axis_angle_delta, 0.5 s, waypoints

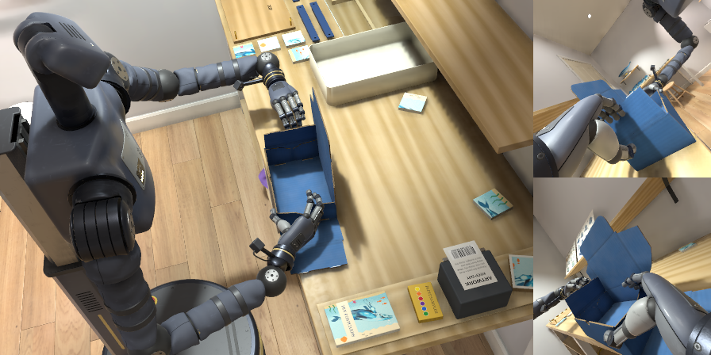R 444 6 855, 0 99 -16, 95 5 31, 93, tips 17 -3 123, 21 101 124, 4 109 121, -11 112 119, -28 108 100. L 496 245 890, 15 -69 -70, 2 71 -70, 55, tips 15 -12 124, 21 -82 125, 4 -82 126, -13 -83 121, -27 -84 109. Base. Camera 350 -924 2030, 3 66 -75, 97 -19 -13

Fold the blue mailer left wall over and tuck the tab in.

right position: 0.2 0.0 -1.1; rotation: 0.10 0.98 -0.15 0.3; gripper: 5.8; thumb: -0.1 1.8 0.3; index: 0.0 -1.6 0.3; middle: 0.0 -2.1 0.4; ring: -0.2 -2.1 0.3; little: 0.0 -0.2 0.1
left position: 0.8 -2.6 -1.0; rotation: 0.84 -0.52 -0.15 9.2; gripper: 5.6; thumb: 0.0 0.0 0.0; index: 0.1 -0.2 0.0; middle: 0.0 0.0 0.0; little: 0.0 0.0 0.1
base: 0.0 0.0 0.0
